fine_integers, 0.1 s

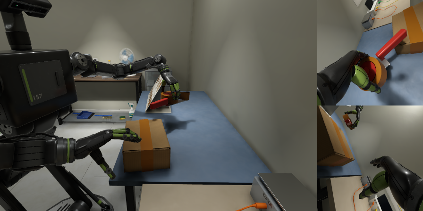R 473 -108 179, 65 30 -70, 25 79 56, 96, tips 15 -12 123, 21 105 124, 4 106 125, -12 107 121, -28 104 102. L 457 464 187, -2 -1 -100, -83 56 1, 96, tips 15 12 123, 21 -105 124, 4 -105 125, -12 -103 122, -28 -99 105. Base. Camera 693 -456 498, -28 89 -37, 95 31 0
47298,-10789,17945,5809,23737,6338,9600,1532,-1227,12298,2139,10545,12433,404,10645,12503,-1248,10705,12147,-2834,10444,10220,45740,46351,18655,14679,-27561,13,9600,1498,1189,12267,2088,-10514,12421,422,-10532,12511,-1175,-10270,12229,-2755,-9864,10534,0,0,0

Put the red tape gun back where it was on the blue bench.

47303,-10801,17957,5800,23738,6348,9600,1522,-1262,12344,2126,10524,12451,409,10589,12543,-1242,10675,12152,-2806,10431,10219,50556,47531,18389,17077,-26255,-49,8731,1232,-1995,12459,1942,-8124,12866,563,-8529,12580,-1068,-9386,12391,-2753,-9863,10540,9,-3,-5
